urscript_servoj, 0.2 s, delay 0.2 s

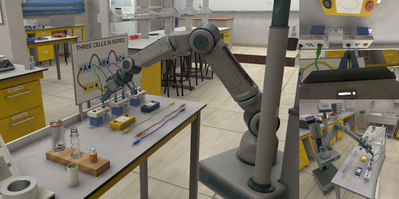R joints -52 31 -24 90 33 21 -26, 629 398 117, 56 39 -74, -57 82 0, 10. Torso joints 314. Base. Camera -609 926 530, 81 -51 -30, -54 -84 -2
servoj([-0.9023, 0.5392, -0.4148, 1.5680, 0.5817, 0.3672, -0.4567])
rq_move(232)
set_torso([0.314])
set_base([0.000, 0.000, 0.0000])

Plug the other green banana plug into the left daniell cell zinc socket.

servoj([-0.8825, 0.5500, -0.3869, 1.5835, 0.5954, 0.3362, -0.4772])
rq_move(255)
set_base([0.000, 0.000, 0.0004])
